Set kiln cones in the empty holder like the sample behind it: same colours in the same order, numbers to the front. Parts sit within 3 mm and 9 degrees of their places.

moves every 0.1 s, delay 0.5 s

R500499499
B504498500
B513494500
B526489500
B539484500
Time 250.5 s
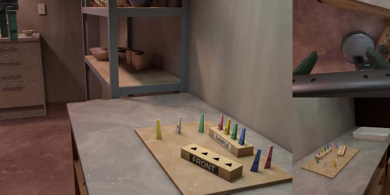C516 R398524496500600500557500418110e359435417

B548480500
B554477500
B556476500
R500500499 B554477500
B549480500
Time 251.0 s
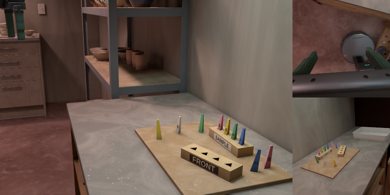C516 R409524498500600500557500418110e370435420

B541483500
B530487500
B517492500
hold
hold
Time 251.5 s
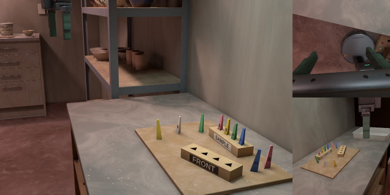C516 R440524504500600500557500418110e401435426

hold
hold
hold
hold
hold
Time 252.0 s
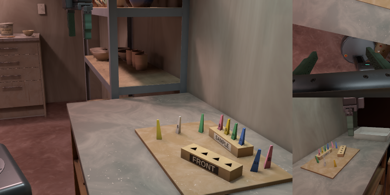C516 R449524506500600500557500418110e410435428

R503502499500500500460
R508505499500499500460
R520512499500497500460
R532520499500495500500
R543526499500493499500
R550528498500492499460
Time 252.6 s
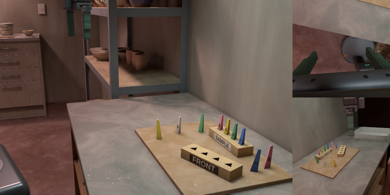C516 R449524506500600500557500418110e410435428

R553529498500492499460
R554529498500492499477
R553529498500492499500
R552529498500491499500
R552529499500491499500
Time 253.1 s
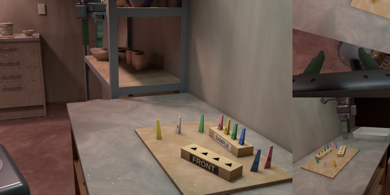C516 R465534506500600500564499423060e418439438

R553529499500492499500
R553529498500492498500
R552529498500492498500
R552528498500492499500
R552529499500492499500
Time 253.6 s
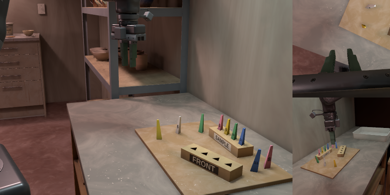C516 R494550506501600499575499434026e437449451

R552529499500492499500
R551528498500492499500
R545526498500493499500
R537523499500494499500
R523515500500496499500
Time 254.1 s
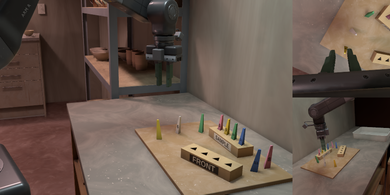C516 R523567505502600499584498447026e457465460

R511507500500498499500
R503501499
hold
hold
hold
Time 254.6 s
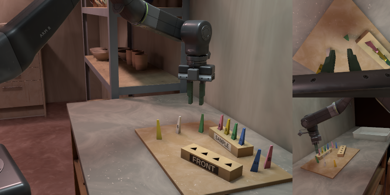C516 R547581505502600499591497458026e473484464

hold
hold
R499498499
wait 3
R499502500
R500506501
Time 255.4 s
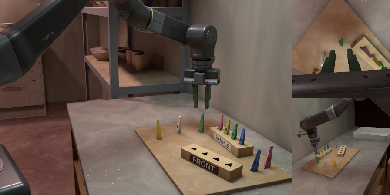C516 R549582505503600499591497459026e473484464

R501514501500499500500
R502522501
R501526501
R500525500
R499517500
R499509499
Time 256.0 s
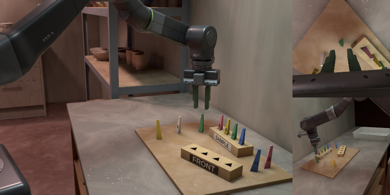C516 R549584505503600499591497459026e474486465

hold
hold
R500499499500500500483
hold
R499500499
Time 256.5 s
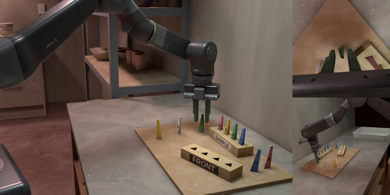C516 R549596506503600498591497460026e476492467

hold
R499499500
hold
hold
R499499499500500500497
hold
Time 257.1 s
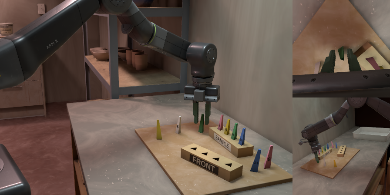C516 R549597505503600498591497460021e477493467

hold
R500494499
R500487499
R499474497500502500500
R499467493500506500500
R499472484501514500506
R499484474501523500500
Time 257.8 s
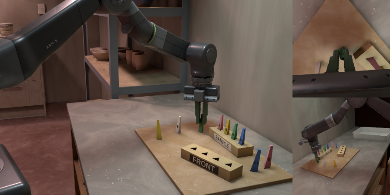C516 R549596505503600498591497460010e476492467

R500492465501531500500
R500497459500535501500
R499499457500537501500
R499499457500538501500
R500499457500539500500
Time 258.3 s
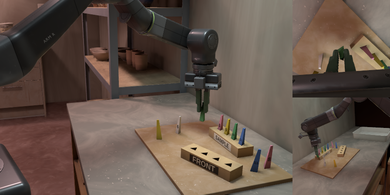C516 R549584501503600499584497446011e474483461

R500500457500539500500
R499499458500538500500
R499499457499538501500
R499499457499538500500
R499499458499538500500
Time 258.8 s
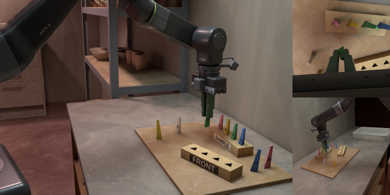C516 R549583479501600498532498405011e475475450

R499499459499537500500
R500499462499534500500
R499499471499526500500
R499500481499518500500
R499502491500509500500
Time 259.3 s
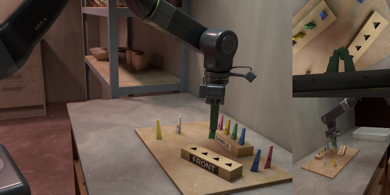C516 R549583456499600498461498408011e477469438

R499505497500503500500
R499508499
R499508500
R499505500
hold
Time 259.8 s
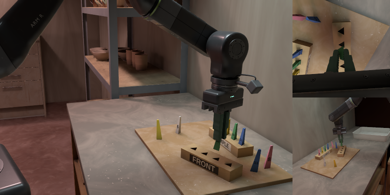C516 R550583440497600498422496437011e478468432

hold
hold
R498500501
R498502502501500499500
R498504502
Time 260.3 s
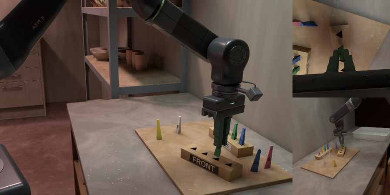C516 R550587439497600498421496438011e480470432

R498504501501499500500
R498504501
R498505501
R498505501
R499505500
R499505500
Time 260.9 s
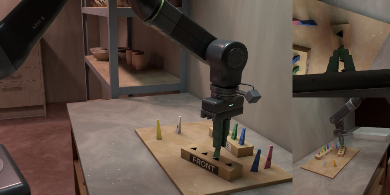C516 R549588440498600499422497438011e480470432

R498505500
hold
hold
R499500501500500500515
hold
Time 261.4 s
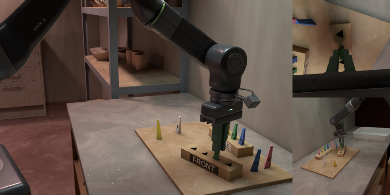C516 R549591440498600499422498437011e481471433

R499500500
hold
hold
hold
R499494500
R499488500
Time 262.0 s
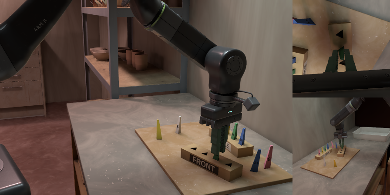C516 R549592441498600499422497437026e481472433

R501478500500499499500
R504471500500497500500
R513473498500491500500
R523482497500485500500
R534491496499478500500
R540498495499474500500
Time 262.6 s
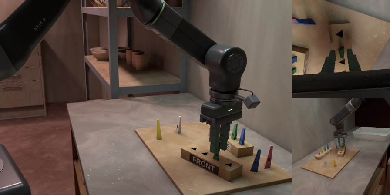C516 R549589441498600499422498437026e479469432

R538506495499475500500
R531511495499479500500
R519511497500486500500
R509508499500493500500
hold
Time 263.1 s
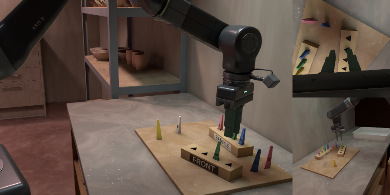C516 R561579439498600498442497419026e484475431

hold
R499499500500500499500
hold
hold
R499505500500501500500
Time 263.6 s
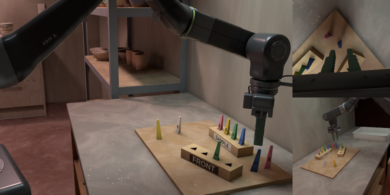C516 R574584438498600497467496406026e492485431

R499511501500502500500
R499519501500502500500
R500523501500502500500
R500522501
R499516500500500500483
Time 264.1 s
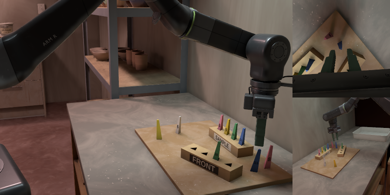C516 R574584438499600497467496406026e492485431

R498507500
R499502500
R499500500
hold
hold
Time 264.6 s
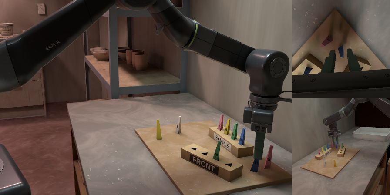C516 R574595438498600497464496407026e495491432

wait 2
R498495500
R498488500
R497476500500502499500
R494468499500505499500
R484470495500512500500
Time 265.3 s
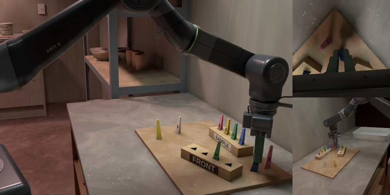C516 R574597438498600497464496407011e495491432

R474480492500520500500
R467490490500526500500
R466496489500528500500
R472499491500523500500
R481500494500515501500
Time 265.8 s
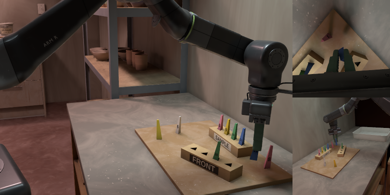C516 R571585437499600497456497410011e490482431

R490503497500507501500
R496506499500502500500
R498508500
R499507501
R499504500
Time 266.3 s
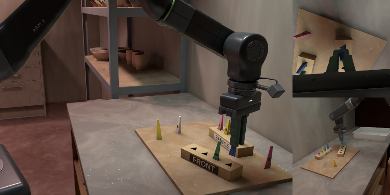C516 R556583432497600498423497437011e482471428

hold
R499499500
hold
hold
hold
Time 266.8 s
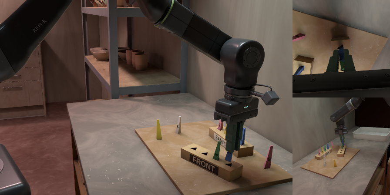C516 R556587432497600498422496438011e483472428

R499500500
R500502500
R500504501499501499500
R499505501
R498505501500500500500
R498505500
R499505500
R498505501
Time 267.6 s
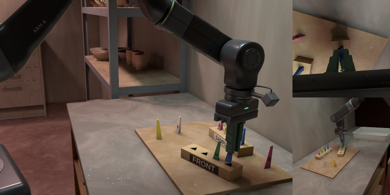C516 R556588432497600498422496438011e484473428

R498504501
R498503501
R499502500
R499500500
hold
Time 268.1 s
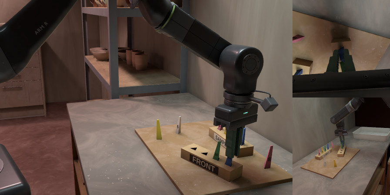C516 R556591432497600497421496438011e485474429

hold
R499500500500500500515
hold
hold
hold
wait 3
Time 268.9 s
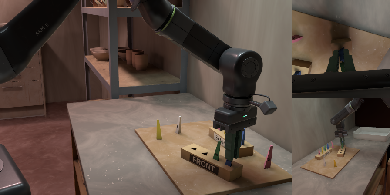C516 R555592432497600498421496438011e485475429

hold
R499492500
R499484500
R501474501500497499500
R505468502500493500500
R513474506500483500500
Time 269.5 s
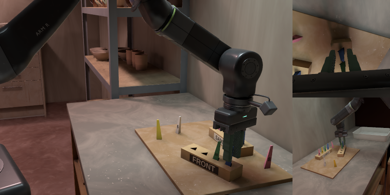C516 R555592432497600498421496438026e485475429

R521487509500473500500
R527496511500466500500
R530499512500462500500
R531500512500460500500
R531500512500460500500
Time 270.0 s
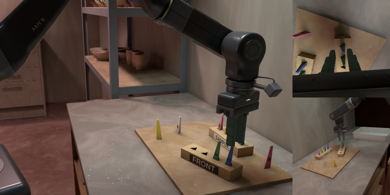C516 R559580433498600497430497429026e482471428

R528504511500463500500
R524509510500469500500
R516511507500479499500
R507509503500489499500
R501504501
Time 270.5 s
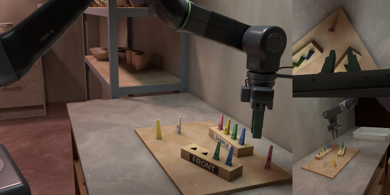C516 R575579440500600496492496400026e491484432

hold
R499500500500500500500
hold
hold
R499504501
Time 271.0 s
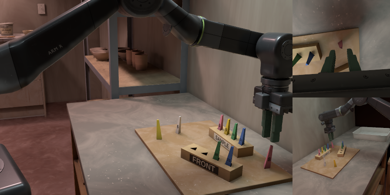C516 R583584443501600496526496404026e496494434

R499510501
R499519501
R499523501
R499521500
R499515500500500499483
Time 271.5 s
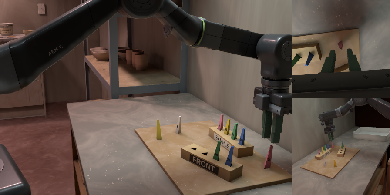C516 R583585443501600496526496404026e496494434

R499508500
hold
R499500500
hold
hold
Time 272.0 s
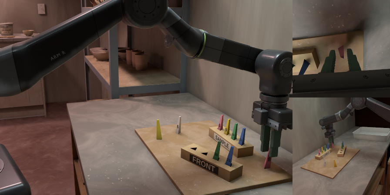C516 R583596443501600496526496404026e498500435

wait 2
R499494500
R498487500
R496474501500502500500
R491466502500506500500
R480471505500514500500
R468482509500522500500
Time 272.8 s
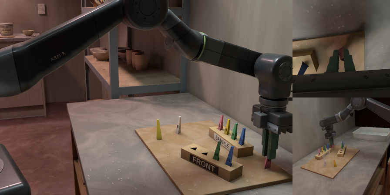C516 R583597443501600496526496404011e498500435

R457491512500530500500
R450496513501535500500
R447499514501537500500
R448499514500538501500
R449499513500537501500
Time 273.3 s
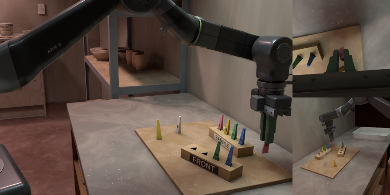C516 R577584445501600496511496401011e491486435

R453499512500534500500
R464499509499526500500
R476500506499517501500
R488503503500509501500
R496505501
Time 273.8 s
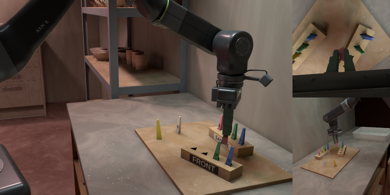C516 R551583452499600497448497415011e476469438

R499508500
R499508499
R499505499
hold
R499499500
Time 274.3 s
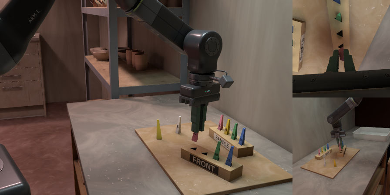C516 R537584456497600497421496438011e471464440

hold
hold
R499502500
R499504500500500499500
R499505500
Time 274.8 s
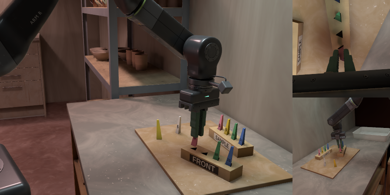C516 R537587455497600497422496438011e472466440

R498505501
R498505501
R499504500
R499504500
R499505500
R499505501
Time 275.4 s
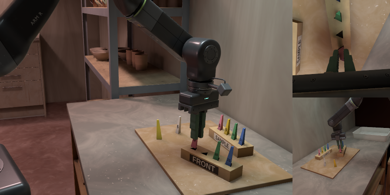C516 R537589456498600497422497438011e473467441

R499503500
R499501500
hold
hold
R499500500500500500515
